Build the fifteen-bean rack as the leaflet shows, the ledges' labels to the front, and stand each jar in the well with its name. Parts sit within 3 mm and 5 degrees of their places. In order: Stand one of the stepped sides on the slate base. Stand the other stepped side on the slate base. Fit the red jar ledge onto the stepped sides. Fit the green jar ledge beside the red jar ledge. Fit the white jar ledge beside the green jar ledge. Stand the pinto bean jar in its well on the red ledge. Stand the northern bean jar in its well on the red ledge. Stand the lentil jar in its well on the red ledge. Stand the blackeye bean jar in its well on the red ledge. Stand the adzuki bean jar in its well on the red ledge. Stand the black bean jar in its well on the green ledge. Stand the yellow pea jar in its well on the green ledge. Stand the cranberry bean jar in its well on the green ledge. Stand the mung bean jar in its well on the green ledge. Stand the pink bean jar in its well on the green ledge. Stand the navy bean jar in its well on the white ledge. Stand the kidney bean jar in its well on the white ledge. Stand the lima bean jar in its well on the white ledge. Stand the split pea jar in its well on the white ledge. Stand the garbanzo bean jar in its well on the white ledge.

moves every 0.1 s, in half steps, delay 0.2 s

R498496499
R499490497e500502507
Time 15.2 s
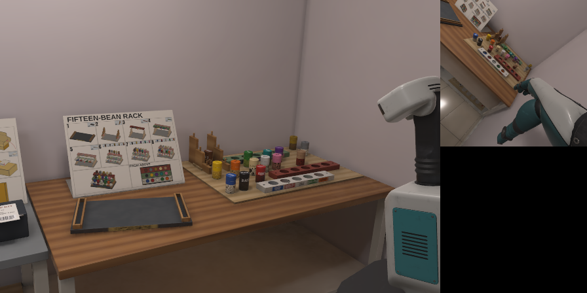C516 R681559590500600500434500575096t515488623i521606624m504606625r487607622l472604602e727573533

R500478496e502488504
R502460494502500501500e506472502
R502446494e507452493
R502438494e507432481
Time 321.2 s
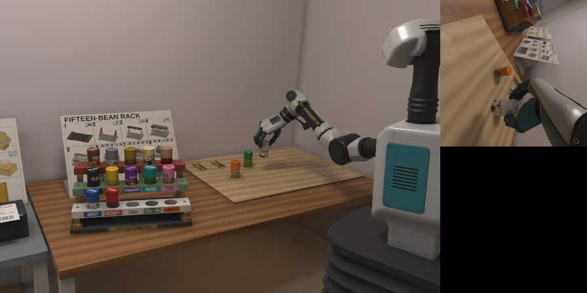C516 R550611676480588542409500458032t515522624i523569625m506569625r490541558l479540553e611593601

R469382490500506500500
R469384490500506500500t500517496r499501499l500501499
R472394492500506500500
R478416493
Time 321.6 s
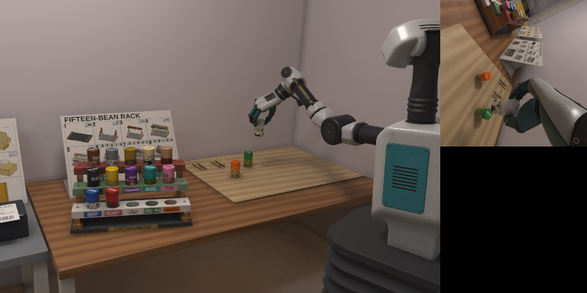C516 R543588675482589542408500462032t515522624i523569625m506569625r490542556l478541551e603574601

R486446493500504500500
R496474494
hold
hold
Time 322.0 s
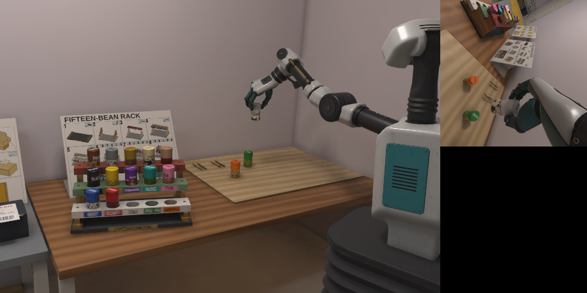C516 R540576675483589543406500465032t515522624i523569625m506569625r490542556l478541551e601559599

hold
R500496494
hold
B500500503
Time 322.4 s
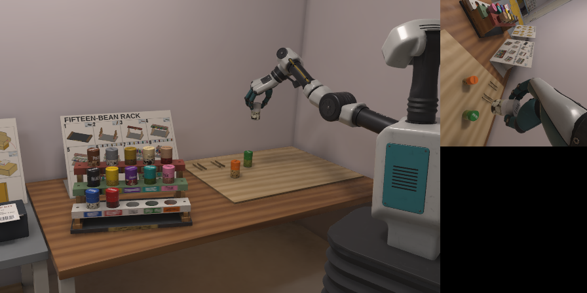C516 R540577675483589543406500465032t515522624i523569625m506569625r490542556l478541551e601559599

B499501511
B497502522
B496503534
B495505546
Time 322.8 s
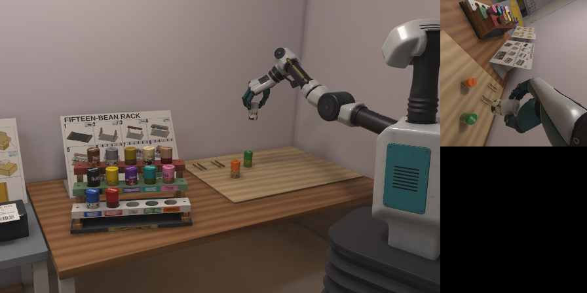C516 R534577672482589542408499461032t515522624i523569625m506569625r490542556l478541551e597559597

B493506554
B492506562
B492506569
B491506574
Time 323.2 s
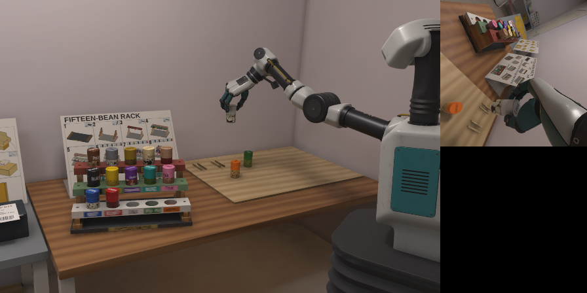C516 R506576651476589539415500447032t515522624i523569625m506569625r490542556l478541551e581559588

B491507576
B491507576
B491507576
B491507573
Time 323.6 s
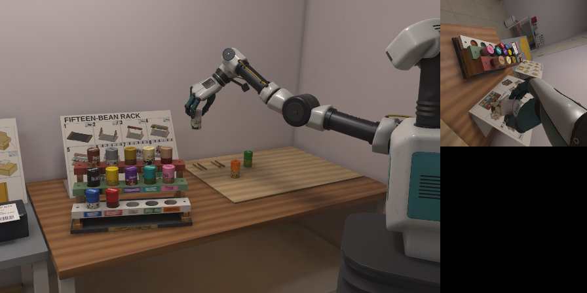C516 R474577615467589532429500429032t515522624i523569625m506569625r490542556l478541551e562559571

B492506566
B493505560
B494505552
B495504541
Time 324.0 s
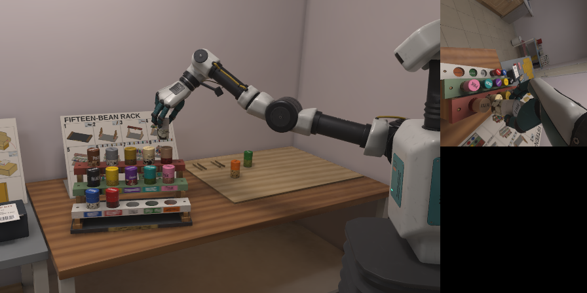C516 R453576577461589525445500416032t515522624i523569625m506569625r490542556l478541551e548559552

B496503529
B498502519
hold
hold
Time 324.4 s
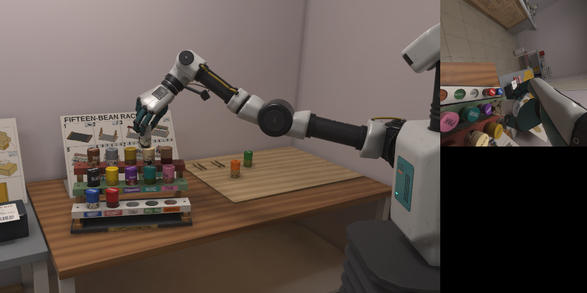C516 R446576558459589521454500411032t515522624i523569625m506569625r490542556l478541551e543559542

hold
hold
hold
hold
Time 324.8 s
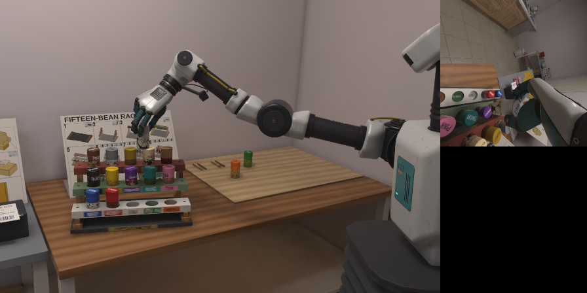C516 R446577558459589521454500411032t515522624i523569625m506569625r490542556l478541551e543559542

hold
hold
R502514493
R497536486500502500500
R492564477500504500500
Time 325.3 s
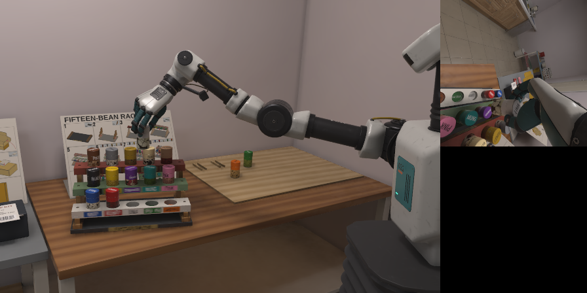C516 R446577558459589521454500411032t515522624i523569625m506569625r490542556l478541551e542560542

R486580472501506501500
R485592470501506501500
R486592469500506500500
R486590469500506500500
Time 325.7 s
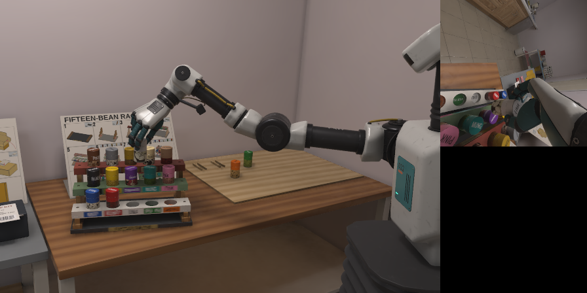C516 R443591554460589522451500413032t515522624i523569625m506569625r490542556l478541551e542575539

R486586472501506501500
R493574482
R499554490500502500500
R501534496
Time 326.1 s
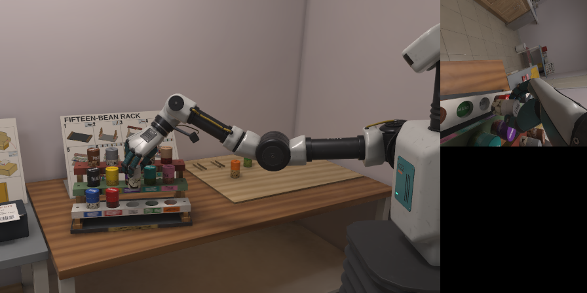C516 R440610549461589524448500415032t515522624i523569625m506569625r490542556l478541551e543585536

R504520496
R504510496
hold
hold
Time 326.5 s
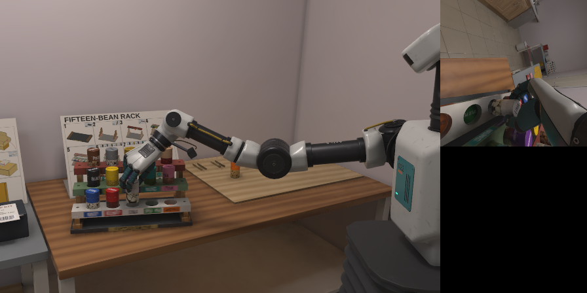C516 R439618548461589524447500415032t515522624i523569625m506569625r490542556l478541551e543588536

R504494499
hold
hold
hold
R504494499
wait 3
R504498499
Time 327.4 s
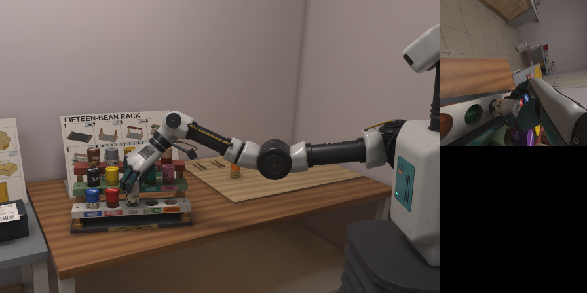C516 R439618548461589524447500415032t515522624i523569625m506569625r490542556l478541551e543587536

R504502496501500501500
R504504496
R504504496
R503504497
R503506497
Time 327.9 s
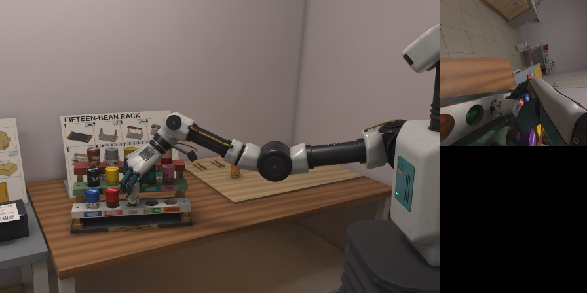C516 R439619548460589525447500415032t515522624i523569625m506569625r490542556l478541551e543589536

R504506499
R504504499
R504506499
R503504497
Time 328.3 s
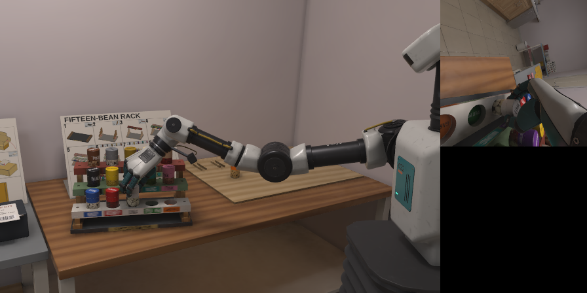C516 R439621548461589525447500415032t515522624i523569625m506569625r490542556l478541551e544589536

R504506496
R504504496
R504504499
R504500499
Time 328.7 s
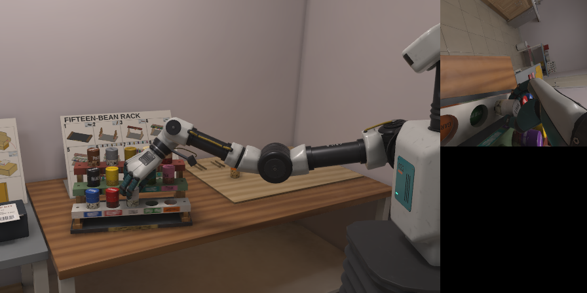C516 R439623548460588525447500415032t515522624i523569625m506569625r490542556l478541551e544590536

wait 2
Rt501513497i500494498m500493498
Rt500504500i500498500m500498500
Rt500499500i500501500m500501500
Rt500497500i500503500m500503500
Rt500495500i500505500m500505500
hold
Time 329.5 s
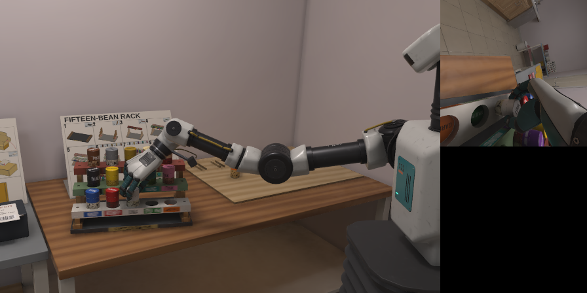C516 R439623548460588525447500415035t514520624i524570625m506570626r490542556l478541551e544590536

Rt500498500i500504500m500504500r500499502l500499501
Rt501500500r501497503l501498505
R503492497i500502500r500499506l501498505
R503476497r500499504l501498504
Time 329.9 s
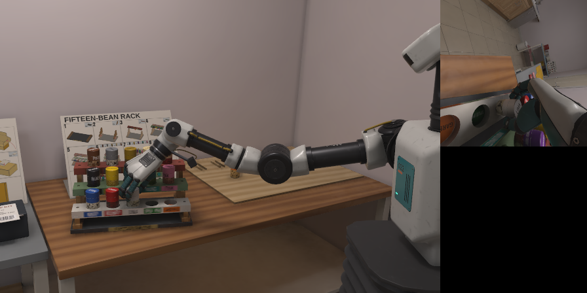C516 R439624548461589525447500415044t514517624i524575625m506576626r490542557l478541551e544591536

R503452497r500500503l500500504
R503420497r500500502
R504398499t500495500i500506500m500506500r500500502l500500503
R511384506500504500500r500500502
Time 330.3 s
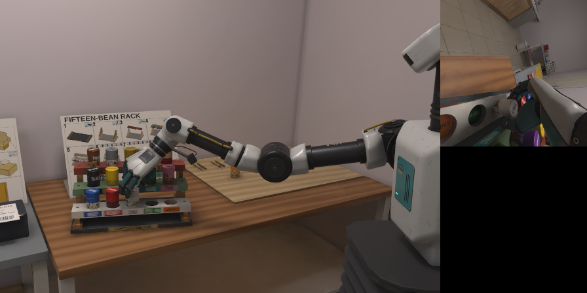C516 R439618548461589525447500415044t515517624i524576625m506576626r490540562l479539557e543587536

R521390519500508500500t500495500r500500502
R538412547500516500500r500500502
R553438571500524500500
R564472586500528500500
